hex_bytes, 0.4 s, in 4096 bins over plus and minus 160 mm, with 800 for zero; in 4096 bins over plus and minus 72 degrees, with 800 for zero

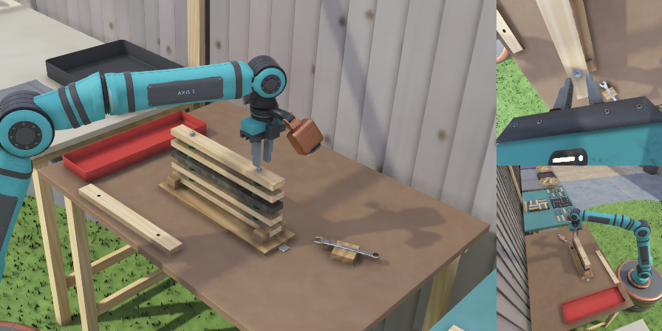R 59 824 1414, 0 100 0, 76 0 65, 25. Camera 1052, 2 51 86, 100 -3 0

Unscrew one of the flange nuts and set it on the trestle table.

8138048A97FF7FF806C53
